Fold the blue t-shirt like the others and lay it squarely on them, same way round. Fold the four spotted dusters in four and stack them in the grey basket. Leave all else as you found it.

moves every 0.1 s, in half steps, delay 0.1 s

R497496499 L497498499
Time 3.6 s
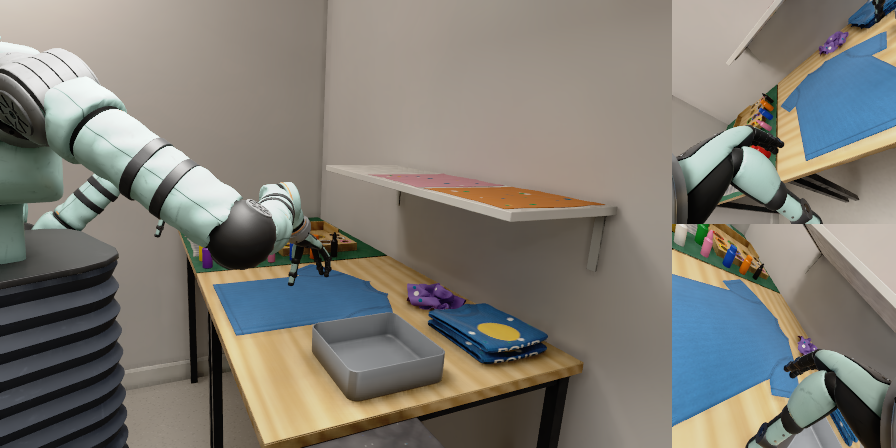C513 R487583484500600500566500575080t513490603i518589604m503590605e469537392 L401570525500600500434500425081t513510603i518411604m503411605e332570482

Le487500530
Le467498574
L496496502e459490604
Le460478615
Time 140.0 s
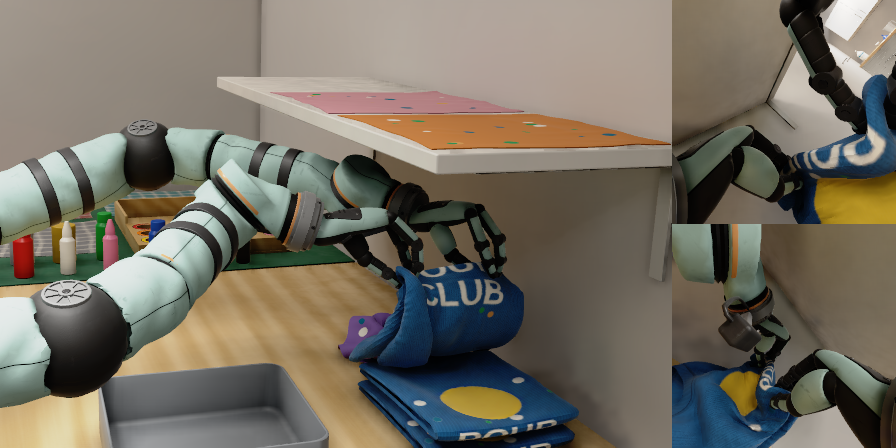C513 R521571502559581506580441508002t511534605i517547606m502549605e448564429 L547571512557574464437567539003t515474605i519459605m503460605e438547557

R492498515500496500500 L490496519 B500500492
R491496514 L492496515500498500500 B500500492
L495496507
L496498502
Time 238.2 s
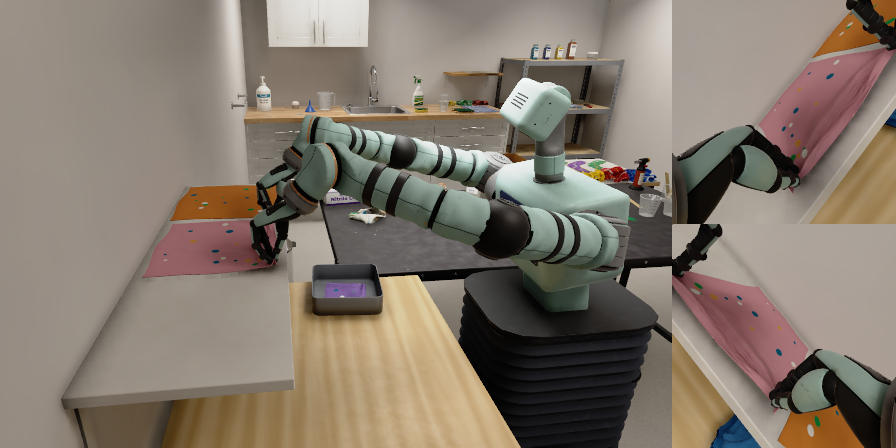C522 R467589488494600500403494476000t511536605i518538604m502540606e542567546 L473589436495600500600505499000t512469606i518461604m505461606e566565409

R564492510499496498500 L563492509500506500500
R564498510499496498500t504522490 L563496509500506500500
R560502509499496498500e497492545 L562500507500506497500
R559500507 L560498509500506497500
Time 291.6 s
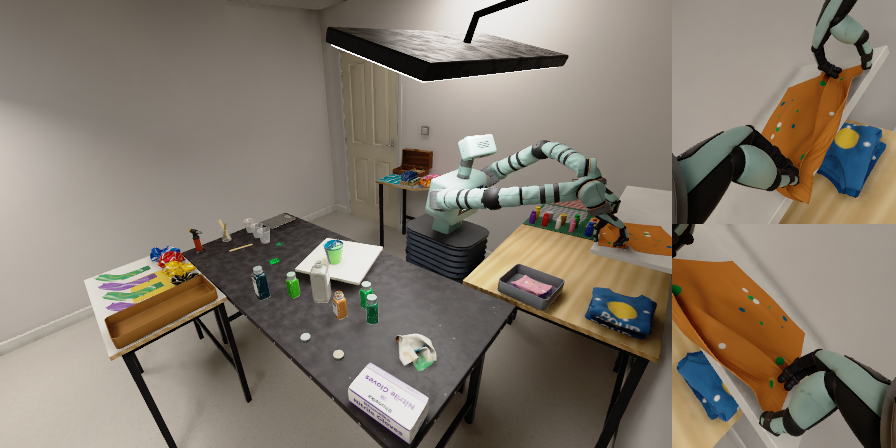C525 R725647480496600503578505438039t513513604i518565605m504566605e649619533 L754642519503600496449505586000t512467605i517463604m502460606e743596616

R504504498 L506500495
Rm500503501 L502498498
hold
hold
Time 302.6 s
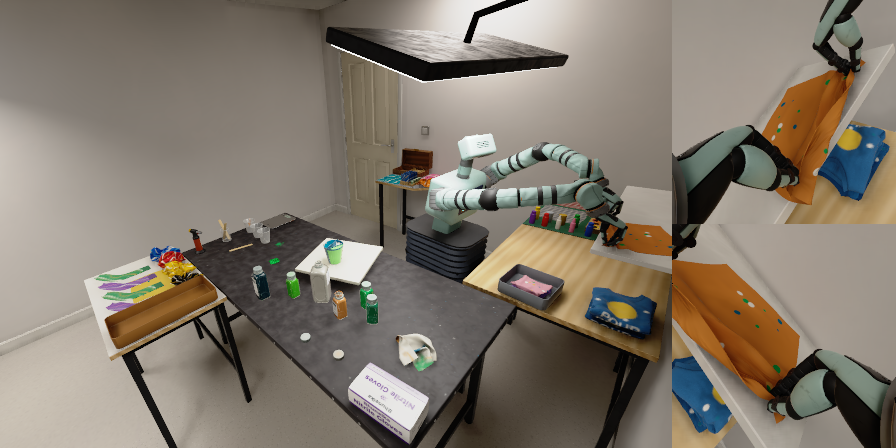C525 R726647479502600498579497438000t512530605i518541605m504539606e645619531 L755642518503600495449505586000t512467605i517463604m502460606e743597615

hold
R498502502 L500498502
R494496505 L500496502
R489484509498500498500e482484498 L501494506
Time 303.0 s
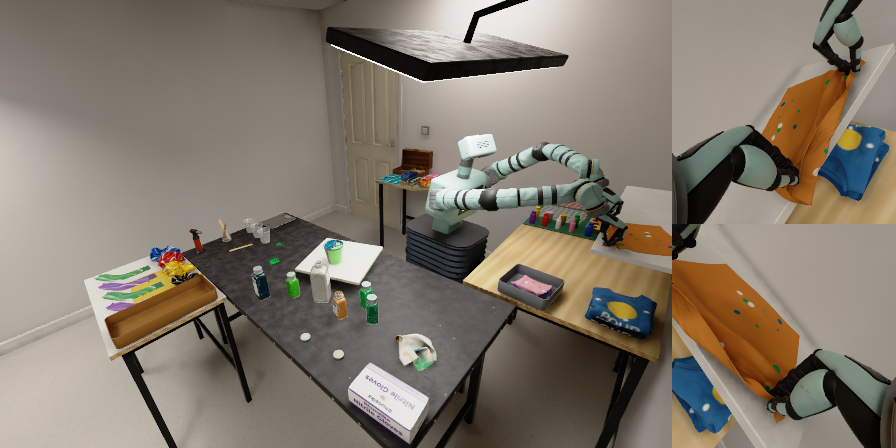C525 R725647479502600498579497438000t512530605i517541605m505539606e644619531 L755642518503600495449505586000t512467605i517463604m502460606e743597615

R482470518e474480499 L497492512
R473466529e466480497 L494488519
R467472537500500498500 L494488525
R466480542 L493490529
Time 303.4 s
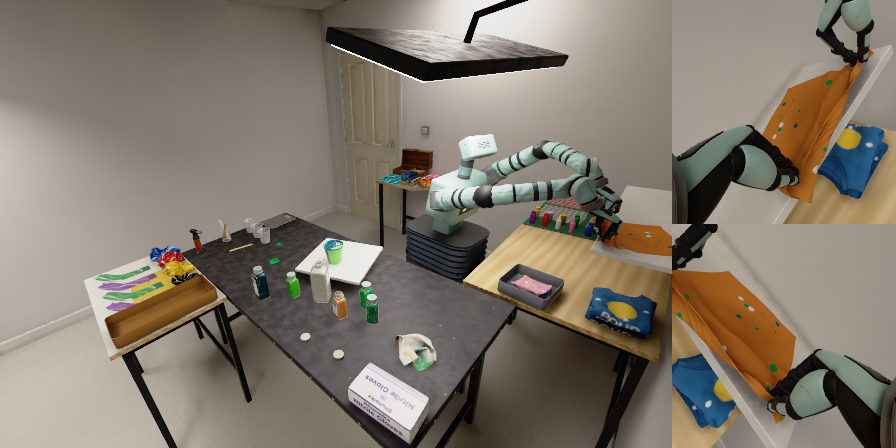C525 R719641485504600496578494438000t512530605i517541605m505539606e634613530 L754641522503600495449506586000t512467605i517463604m502460607e744594618

R466490544 L487492533e500478520
R468494543 L483494536
R468494545 L480494538
R470494547 L476494541500502500500
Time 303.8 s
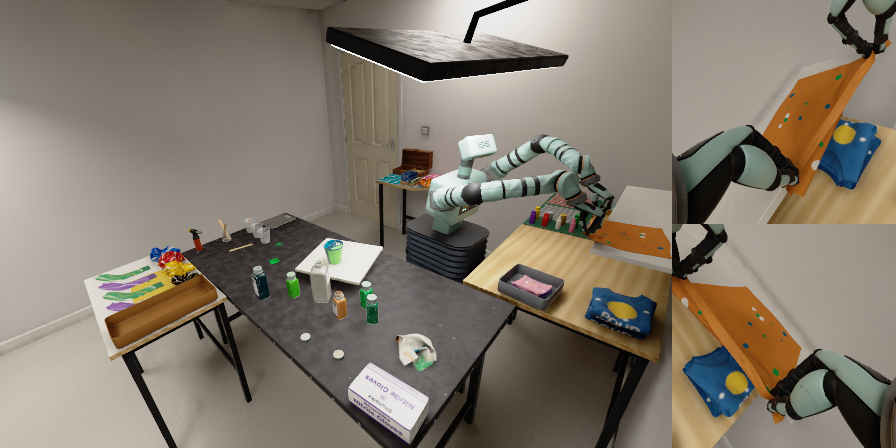C525 R713640493504600497578494438000t512530605i517541605m505539606e622610530 L751640528503600495449506586000t512467605i517463604m502460607e744588625

R472494547 L476494543
R476496543 L478496540
R479496536 L481496536e512494521
R484498526 L486498525
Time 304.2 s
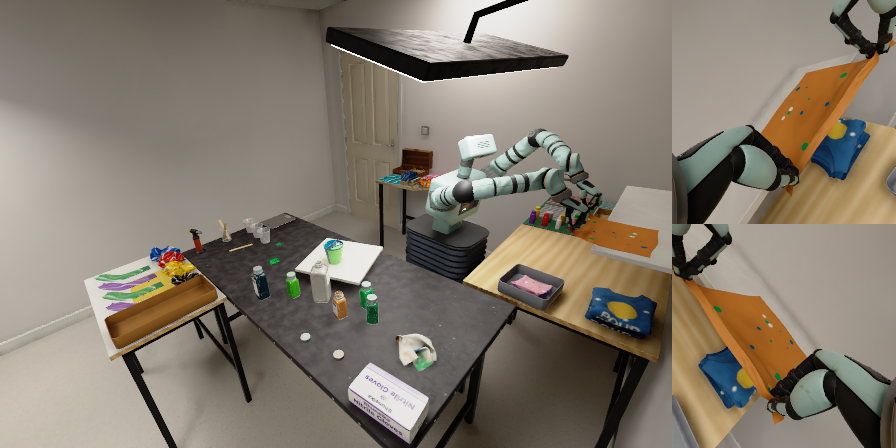C525 R707639503504600497578494438000t512530605i517541605m505539606e615608530 L745639537503600495450506586000t512467605i517463604m502460607e745583632

R492498517 L491500515
L497498508
hold
hold
hold
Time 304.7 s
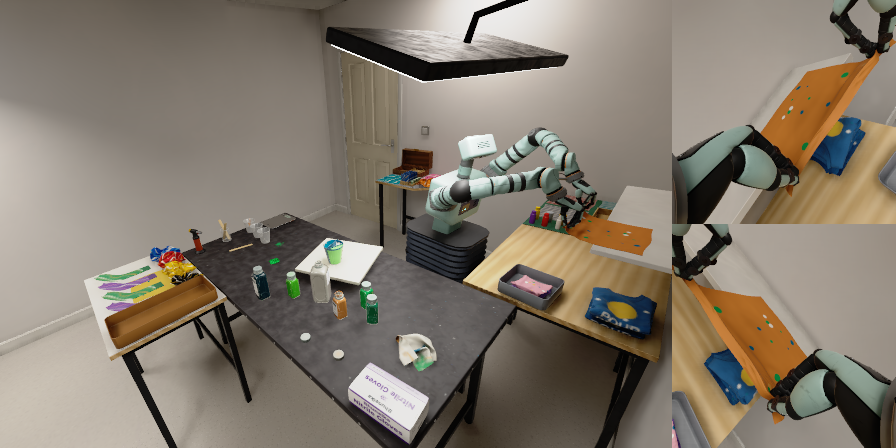C525 R707639504504600497578495438000t512530605i517541605m505539606e614608531 L745639538503600495450506586000t512467605i517463604m502460607e745583633

hold
hold
L498496504
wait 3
R495498511 L497498510
R492498519 L492498519500502500500
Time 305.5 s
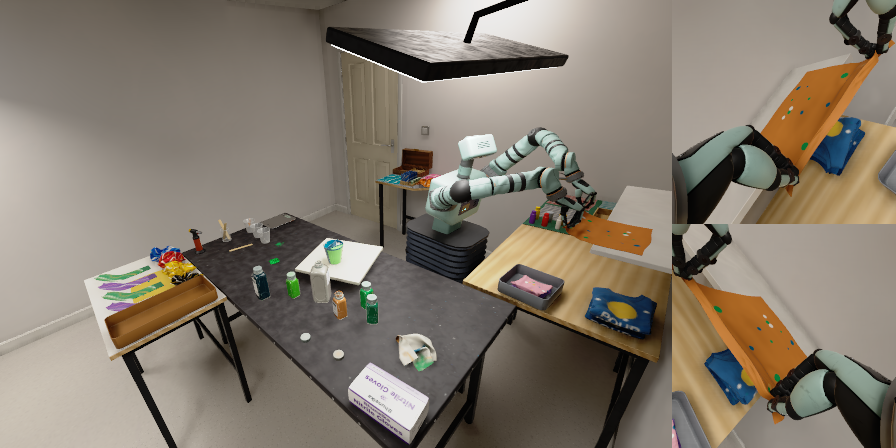C525 R707640504504600497578495438000t512530605i517541605m505539606e613607531 L744640538503600495450506586000t512467605i517463604m502460607e745582634

R485496532 L485498532e514498517
R476496543500498502500 L478498544502502502500e520500524
R473498553 L473498555e521498532
R472502561 L472502561502504502500e524500538
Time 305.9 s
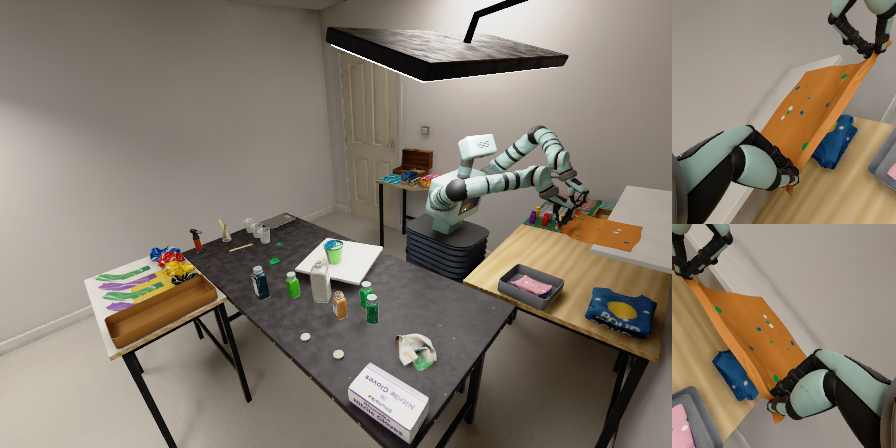C525 R701640514504600497579495439000t512530605i517541605m505539606e608606532 L739640549502600496452505587000t512467605i517463604m502460607e748581640

R474502565502498502500 L476502563e522498540
R478504564 L478504566502504502500e524502540
R482504566502498502500 L483506568e530508541
R489506567 L490506567502504500500
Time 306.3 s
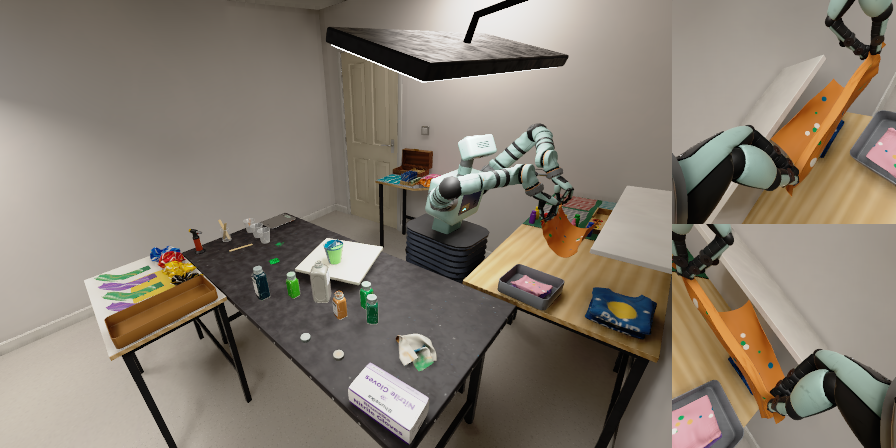C525 R697641528503600498580496440000t512530605i517541605m505539606e603604534 L735641563501600496454504589000t512466605i517463604m501460607e754581650

R499506568502498504500 L501508568504504502500
R509508567502496504500 L507508568504504502500e539522548
R519508567 L516510565504504502500e543530550
R524510564502498502500 L524512562504504502500
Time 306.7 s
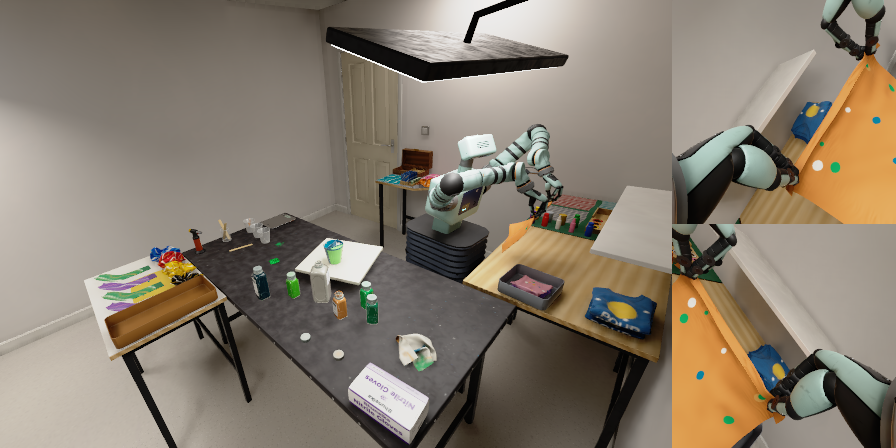C525 R699644541501600499581498441000t512530605i517541605m505539606e607600535 L736643575501600498457502590000t512466605i517462604m501460607e761585662

R526512562502498504500 L528514562504504502500
R526514560502498504500 L526512562504504502500
R526514560502496502500 L526514560504504502500
R526516560502496502500 L528518560504504502500
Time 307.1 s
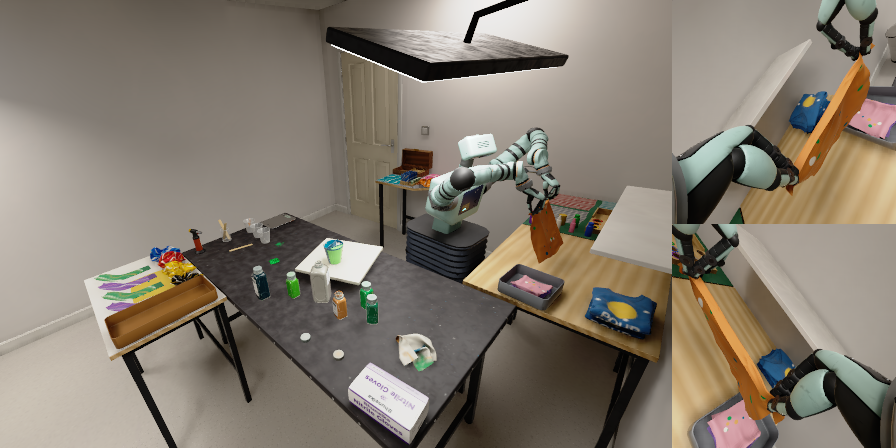C525 R705647554499600500582501442000t512530605i517541605m505539606e618596537 L743647589500600500460500592000t512466605i517462604m501460607e768592676

R528520558504498502500 L528522558504504502500
R527524554502498502500 L527524554504504502500
R529530549502498502500 L529528549504504500500
R529536545502498502500 L529534545504502500500
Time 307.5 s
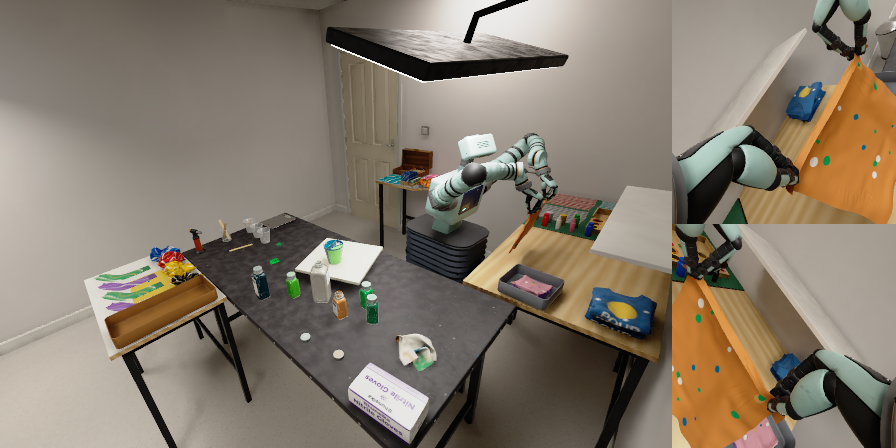C525 R712653566497600502583503444000t512530605i517541605m505539606e631594540 L750653600499600502463497593000t512466605i517462604m501460607e772603689

R528542539 L528542539
R527544533502500502500 L529546531
R524542524 L526542524502500500500
R522538518 L520536520
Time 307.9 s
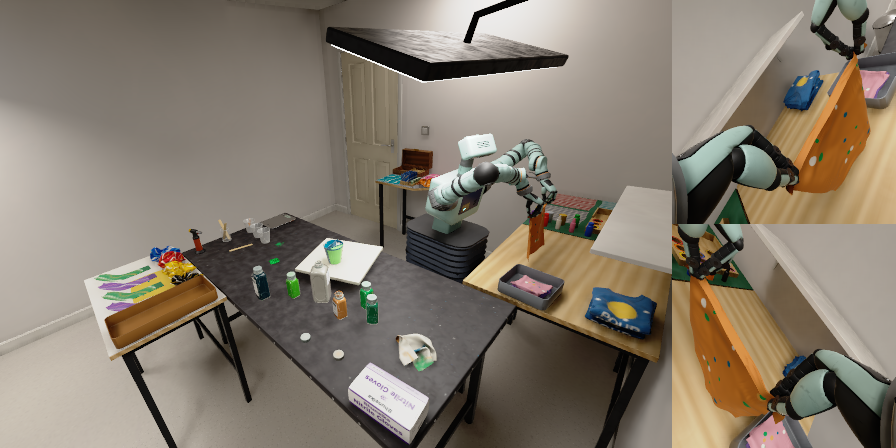C525 R719663574495600503582505444000t512530605i517541605m505539606e643597542 L757663608498600504463496593000t512466605i517462604m501460607e773612698

R513528513 L513526513502500500500
R505514508 L507514507
R500504502 L500504504
hold
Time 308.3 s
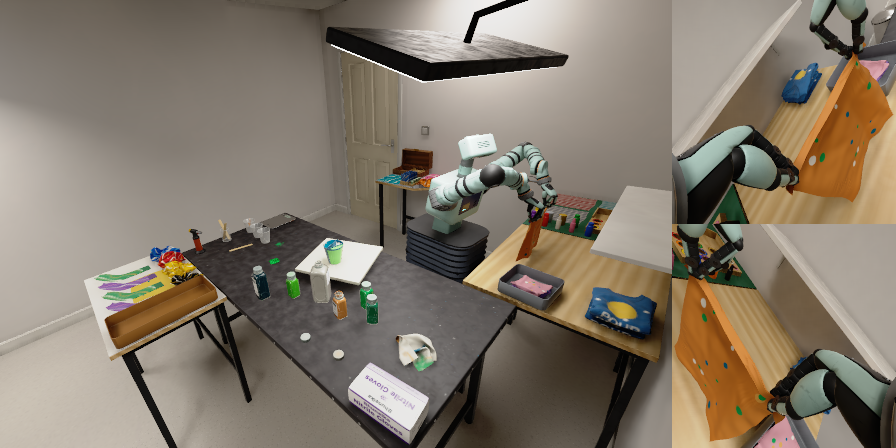C525 R721668575496600503583505444000t512530605i517541605m505539606e647599543 L759668610498600505463495593000t512466605i517462604m501460607e773615700

hold
hold
hold
R496498498 L498496498
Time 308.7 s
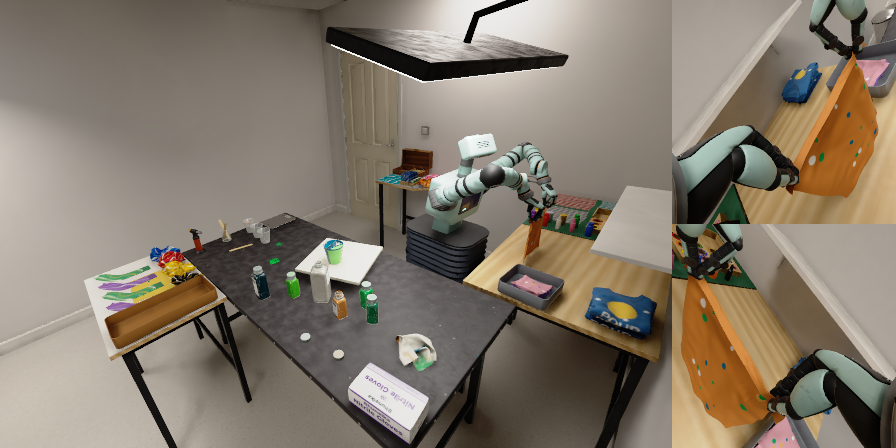C525 R721668575496600503583505444000t512530605i517541605m505539606e648599543 L759668610498600505463495593000t512466605i517462604m501460607e773615700

R494498497 L496496496
hold
hold
hold
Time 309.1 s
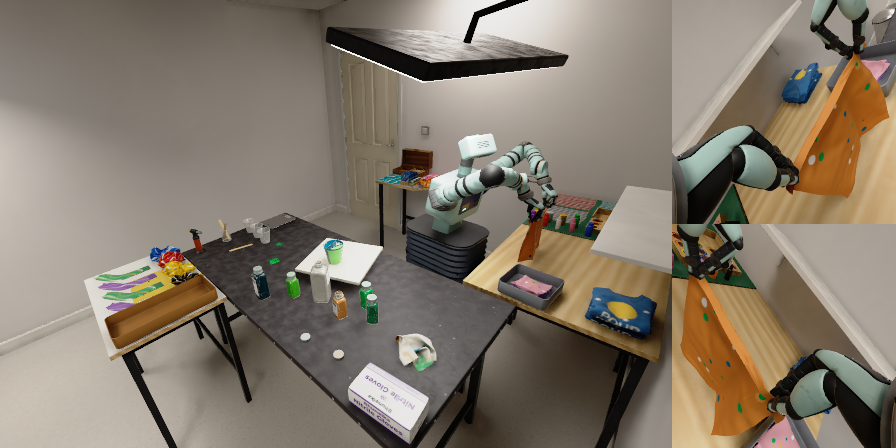C525 R721668575496600503583505444000t512530605i517541605m505539606e647599543 L759668609498600505463495593000t512466605i517462604m501460607e773614700

hold
hold
hold
R498502498 L498502500
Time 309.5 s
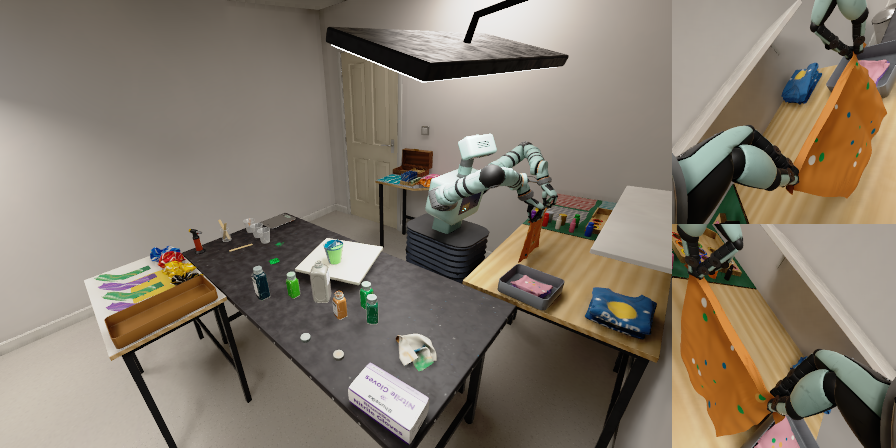C525 R721668575496600503583505444000t512530605i517541605m505539606e647599543 L759668609498600505463495593000t512466605i517462604m501460607e773614700

R500510496 L500508498500498500500
R503518494 L503518494
R509526489498500498500 L509526487498496498500
R514528481498500496500 L516528480496494498500
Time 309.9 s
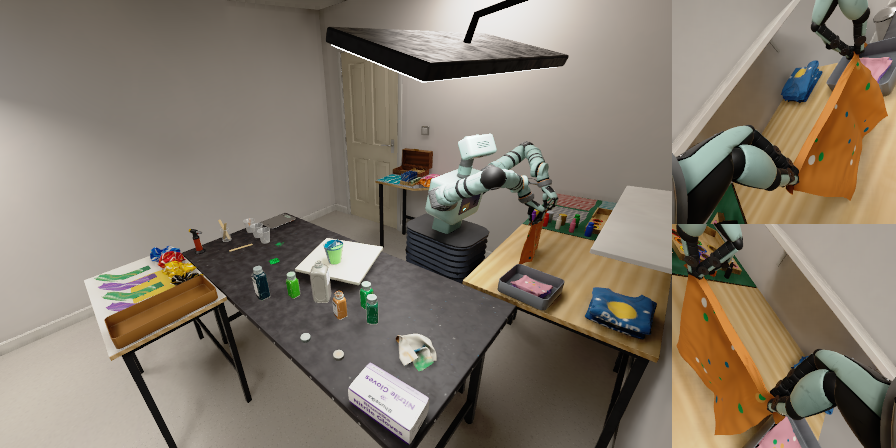C525 R723672573496600502583505444000t512530605i517541605m505539606e649602542 L760672607498600504461496592000t512466605i517462604m501460607e774614697

R519526472498500496500 L522526474496494498500
R525518467498502496500 L527518469498494498500e508484463
R529510465 L531510465498494496500e508482463
R531508463498502496500 L531506465496496496500e506488463
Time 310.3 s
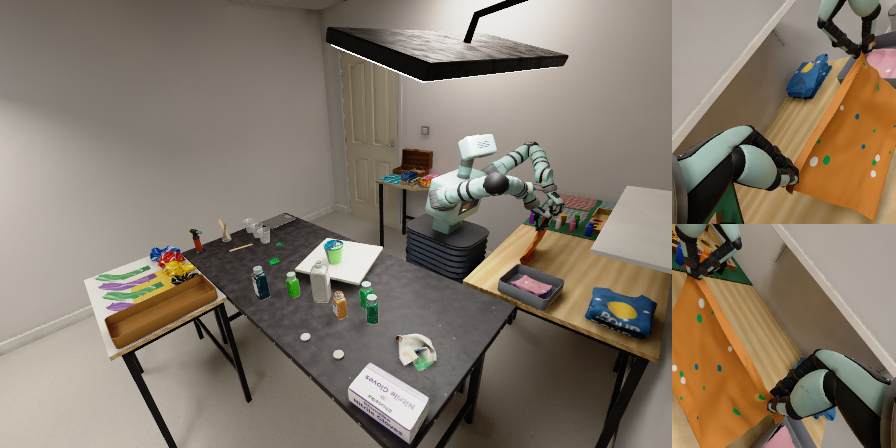C525 R729677566498600501582503443000t512530605i517541605m505539606e651608539 L767677600499600502457498590000t512466605i517462604m501460607e776611690

R531508463e507520493 L529506465496496498500
R527514467498500496500e510520495 L529512467496494498500
R525520469495502494500 L527520469496496496500
R523526472495502494500 L523526472496496496500
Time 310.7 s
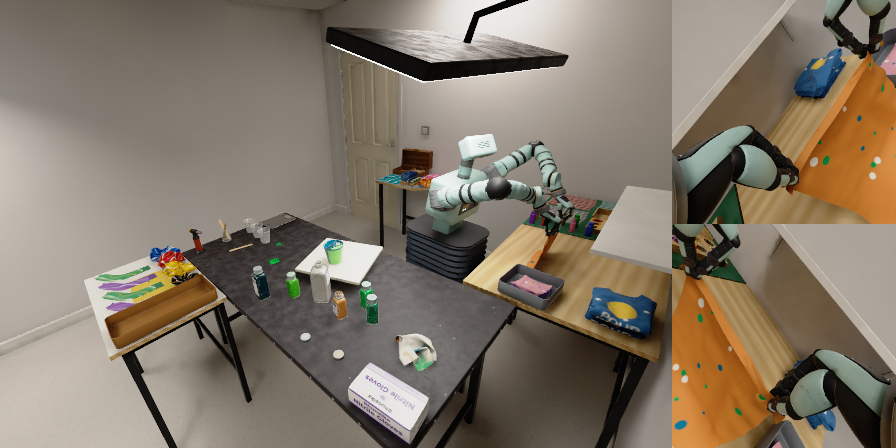C525 R736682557501600499581499442000t512530605i517541605m505539606e654612539 L774682592500600499454501589000t512466605i517462604m501460607e777610682

R520532474497500494500 L522530476494496497500
R518536476497500494500 L518534478494496497500
R516538480497502494500 L516538480496496496500
R513536485498502496500 L513536485496498496500
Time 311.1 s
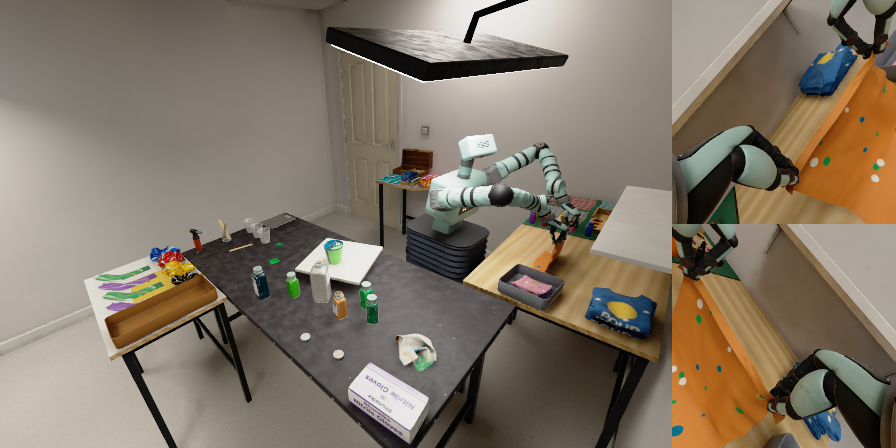C525 R741689553504600497581495441000t512530605i517541605m505539606e656620537 L778689587502600496451505587000t512466605i517462604m501460607e780613675

R509530487498500496500 L509530489496498498500
R503520492 L505520493498498498500
R500512496 L502510496
L498502498
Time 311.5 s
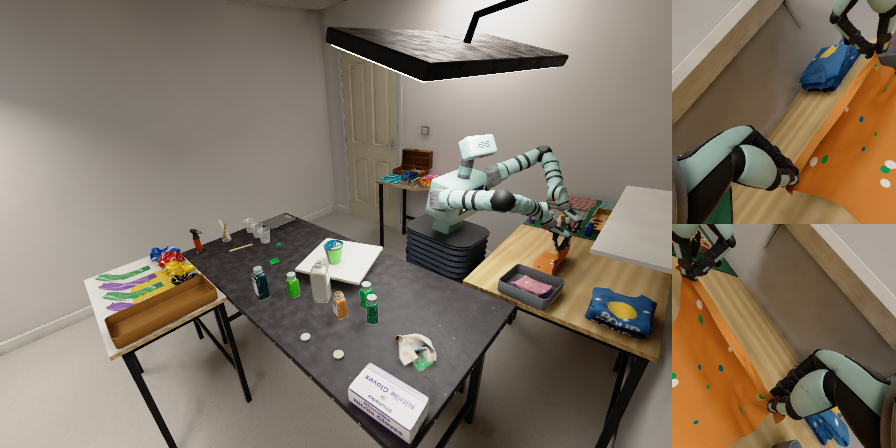C525 R743695551505600496581493441000t512530605i517541605m505539606e658624536 L780695585503600494451507587000t512466605i517462604m501460607e781615671

hold
hold
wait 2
R500500498 L500500498
R503504494 L503504494
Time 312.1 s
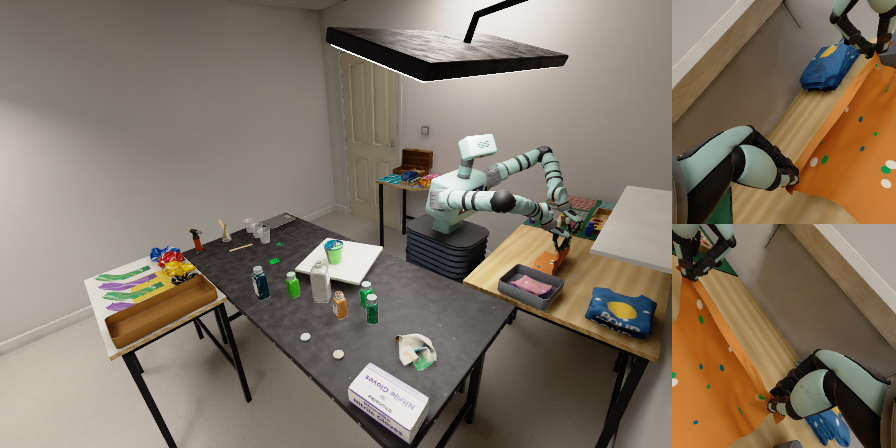C525 R743695550505600496581493441000t512530605i517541605m505539606e658625536 L780695585503600494451507587000t512466605i517462604m501460607e781616671

R509510485498500498500 L509508487498500498500
R512514479498500496500 L514514481
R514520475 L514520475496500498500
R514526475498500496500 L516526474
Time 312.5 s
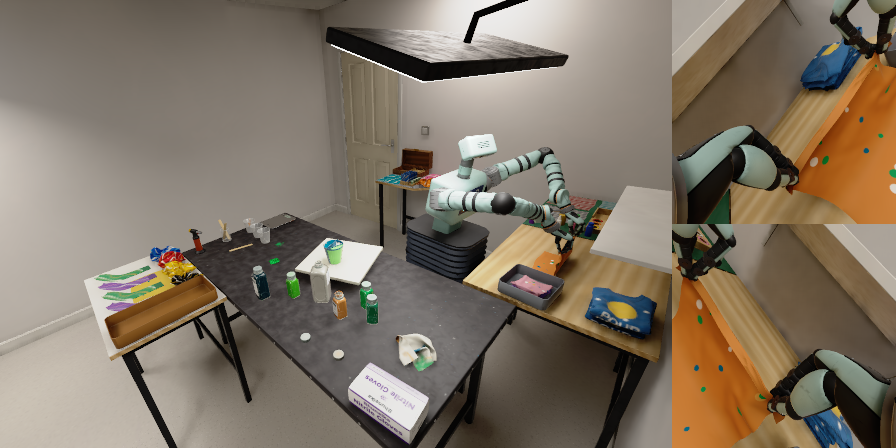C525 R745698547506600495581492441000t512530605i517541605m505539606e659629536 L783698581504600493451508587000t512466605i517462604m501460607e782618667

R512532479495500494500 L512532479496500496500
R507536485495500494500 L507536487493498495500
R494536499495504492500 L494536503493498495500
R481532516495504492500 L481532516491496495500e508532503
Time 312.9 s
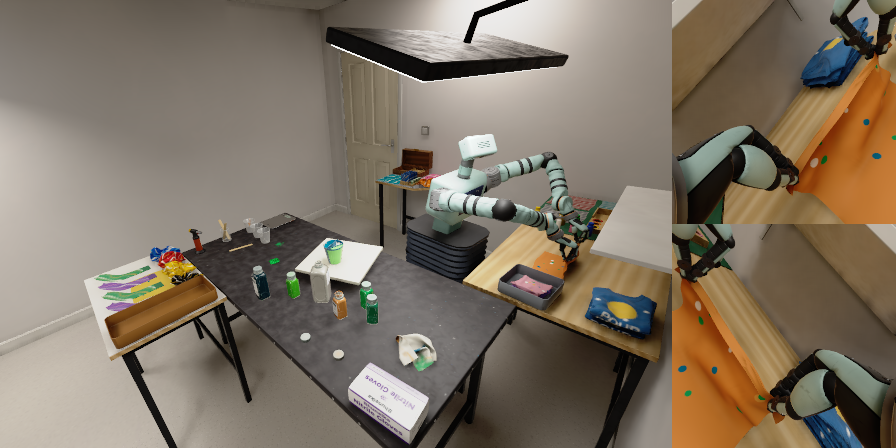C525 R748706542510599493580488441000t512530605i517541605m505539606e660636536 L786707577506599489450513586000t512466605i517462604m501460607e784625663

R472526527495504492500e500518498 L472524525491496495500e507528507
R467522529495504492500 L469520529493496495500e505526512
R467518531495504492500 L469518531494496497500e506522516
R467520531495504494500 L469520531494496497500
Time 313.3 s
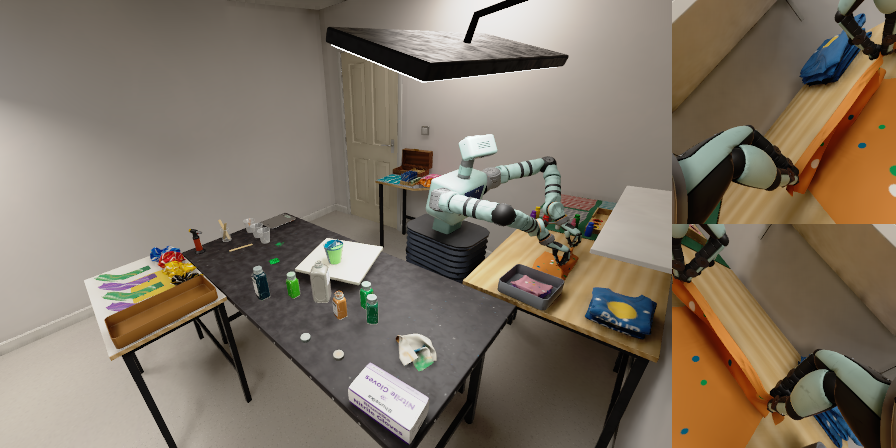C525 R743712548515598488577481439000t512530605i517541605m505539606e659640535 L781712582510598484448519583000t512466605i517462604m501460607e785630666

R469524529495504494500 L469522529493496495500
R470520527495504494500 L470520527493496495500
R469522529493504495500 L469524529493496495500
R469522529493504495500 L469524531493496495500
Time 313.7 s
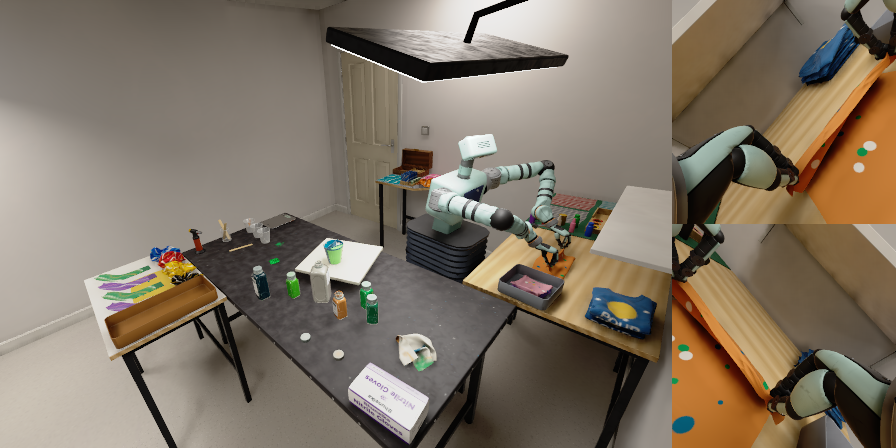C525 R736718554519597484574475438000t512530605i517541605m505539606e659646535 L775718589514597479446525581000t512466605i517462604m501460607e786638668

R469524529495504494500e505530506 L471522529493498495500
R471524529495502492500e505532508 L471522529494498497500
R474520527495502492500e503532508 L472520527494496497500
R476516522495504494500 L476516522494496497500
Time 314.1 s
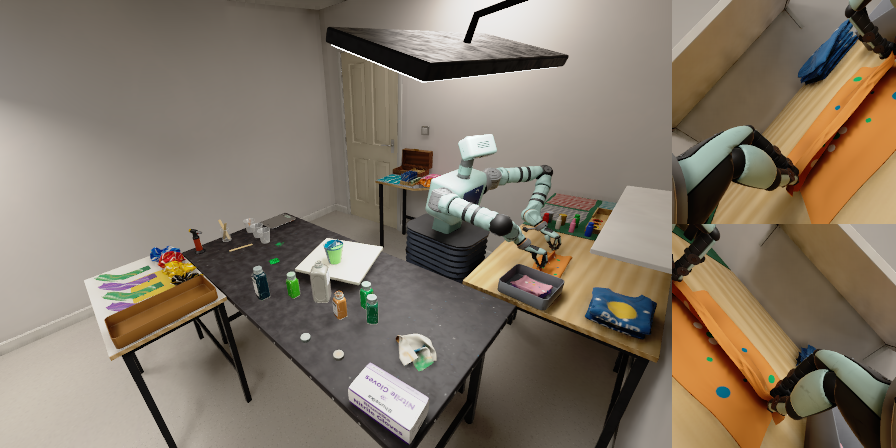C525 R731723561524595480571469437000t512530605i517541605m505539606e660653536 L768723595518595474445531578000t512466605i517462604m501460607e786645670

R481512516 L481512516496498496500
R489506509498500498500 L489506509
R494500505 L494500505
hold
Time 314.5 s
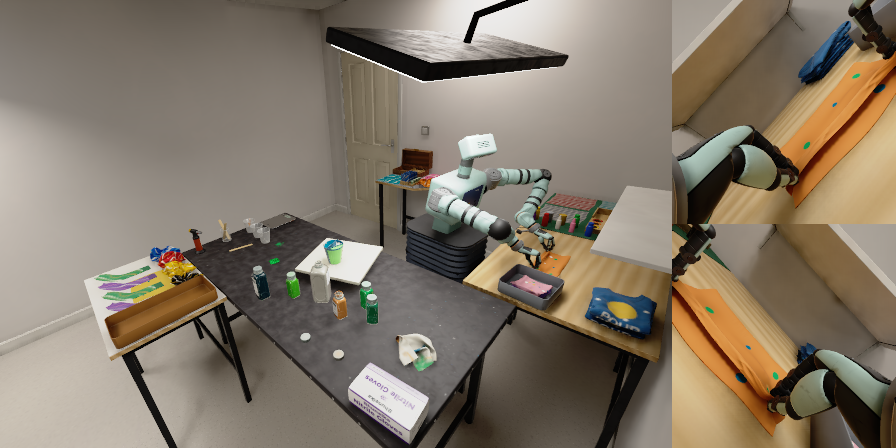C525 R728726564526594477570466437000t512530605i517541605m505539606e660657537 L766726598520594472445534576000t512466605i517462604m501460607e786648670

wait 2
Rt503522492i499488495m500495497 Lt503479491i499507496m502507495
Rt501507497i500502500m499507500 Lt502495497i500494501m501495498
Rt501490499i501520502m499518501 Lt501514499i501481502m501480499
Rt501483499i501520500m499524500 Lt501520500i501478501m502476501
